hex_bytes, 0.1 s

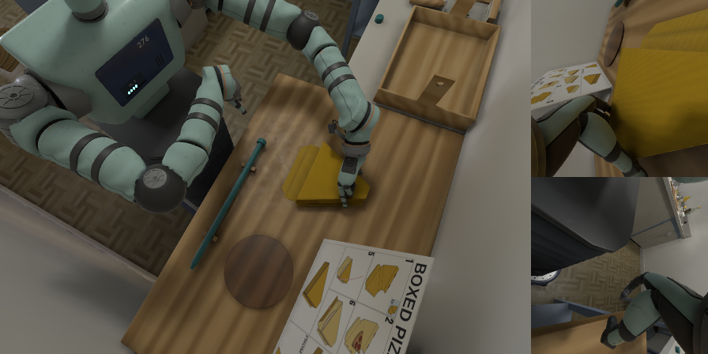R -120 686 506, 38 92 -9, -27 20 94, 62, tips 14 15 91, 13 64 91, 4 115 94. L 178 701 236, 36 92 -19, 45 1 89, 66, tips 9 14 102, 11 -92 102, 6 -36 62. Base. Camera 1548, -7 93 36, 100 8 0

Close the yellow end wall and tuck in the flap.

80080080080080080035580080080080080080080080E7F180B81F7F28008008005FD800800800800800800800800800800800800
